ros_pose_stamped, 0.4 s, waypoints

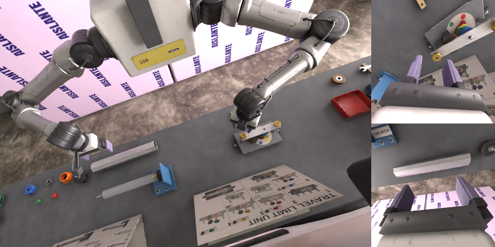R 316 -371 223, 0 0 -100, 0 -100 0, 94. L 398 221 171, 0 0 -100, 68 73 0, 47. Base. Camera 659 24 851, -46 -3 -89, 28 94 -18
right_pose: {position: {x: 0.3156, y: -0.3708, z: 0.2227}, orientation: {x: -1.000, y: 0.000, z: 0.000, w: 0.000}}
right_gripper: {position: 0.0940}
left_pose: {position: {x: 0.3982, y: 0.2213, z: 0.1709}, orientation: {x: 0.368, y: 0.930, z: -0.001, w: 0.001}}
left_gripper: {position: 0.0471}
base: {forward: 0.0000, left: 0.0000, turn_left: 0.000}

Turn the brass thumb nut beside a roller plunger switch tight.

right_pose: {position: {x: 0.3155, y: -0.3712, z: 0.2229}, orientation: {x: -1.000, y: 0.000, z: 0.000, w: 0.000}}
left_pose: {position: {x: 0.3525, y: 0.2215, z: 0.2173}, orientation: {x: 0.368, y: 0.930, z: -0.001, w: -0.002}}
left_gripper: {position: 0.0936}
base: {forward: -0.0001, left: -0.0002, turn_left: 0.000}
